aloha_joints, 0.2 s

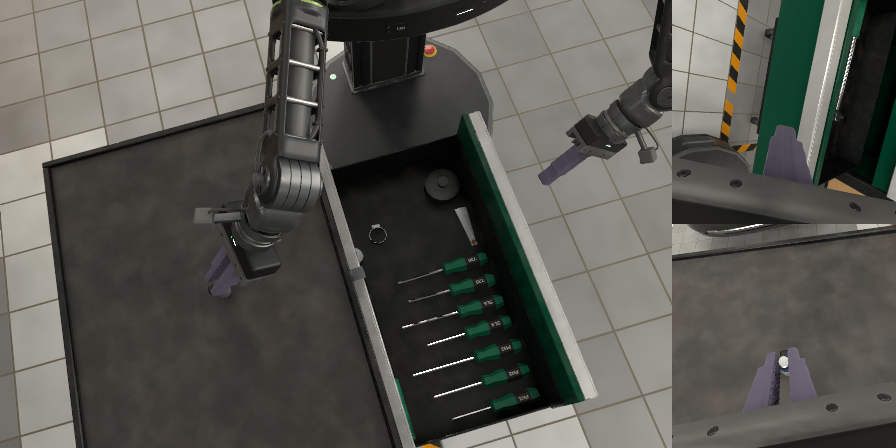R joints -6 43 -34 59 -31 62 -107, 637 -523 1043, 10 -56 -82, -98 -17 0, 12. L joints 4 45 -13 101 49 44 -53, 542 111 819, 12 -66 -74, -4 -75 66, 0. Torso joints 562. Camera 938 -365 1954, -35 4 -94, 27 96 -6
[0.064, 0.791, -0.227, 1.761, 0.861, 0.763, -0.929, 0.00, -0.101, 0.749, -0.588, 1.033, -0.541, 1.079, -1.862, 0.11, 0.562]

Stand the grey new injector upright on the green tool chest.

[0.063, 0.791, -0.227, 1.761, 0.861, 0.763, -0.929, 0.00, -0.101, 0.749, -0.588, 1.033, -0.541, 1.079, -1.862, 0.28, 0.562]
